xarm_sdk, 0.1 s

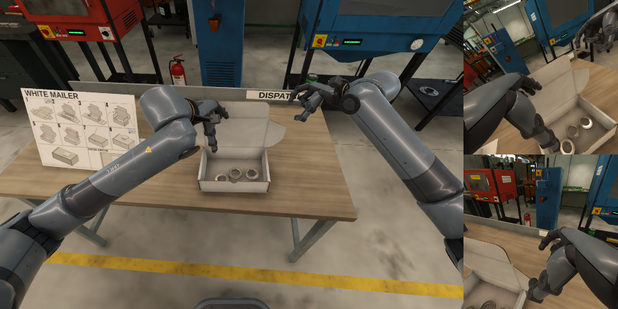R 646 -198 1068, 6 59 -81, 100 -3 6, 40, tips 17 8 116, 27 84 118, 6 44 75, -13 40 67. L 552 40 1064, 10 -28 -95, -98 16 -15, 96, tips 17 13 122, 29 -106 123, 6 -106 124, -18 -106 121. Base. Head 0 50. Camera 127 0 1464, 64 0 -77, 0 -100 0
right.set_servo_cartesian([646.0, -197.8, 1068.4, 175.9, -36.1, 90.7])
right.set_gripper_position(351)
right.move_thumb(17.3, 8.0, 116.2)
right.move_index(27.2, 84.4, 117.9)
right.move_middle(5.6, 43.8, 74.5)
right.move_ring(-13.1, 40.4, 66.7)
left.set_servo_cartesian([552.4, 39.5, 1063.6, -171.3, -15.0, -101.6])
left.set_gripper_position(850)
left.move_thumb(17.1, 12.6, 121.9)
left.move_index(29.0, -105.8, 123.4)
left.move_middle(5.6, -106.1, 124.3)
left.move_ring(-17.9, -105.6, 121.4)
base.move(0.0, 0.0, 0.0)
head.move(0.1, 50.0)

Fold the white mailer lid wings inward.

right.set_servo_cartesian([646.1, -197.7, 1068.4, 175.9, -36.1, 90.7])
right.set_gripper_position(359)
right.move_thumb(17.3, 7.0, 117.2)
right.move_index(26.9, 84.6, 118.1)
right.move_middle(5.6, 43.8, 76.5)
right.move_ring(-13.3, 40.0, 66.2)
left.set_servo_cartesian([552.4, 39.6, 1063.6, -171.3, -15.0, -101.6])
left.move_thumb(17.2, 13.0, 122.1)
left.move_index(28.9, -105.8, 123.8)
left.move_middle(5.6, -107.0, 124.3)
left.move_ring(-17.5, -107.4, 121.1)
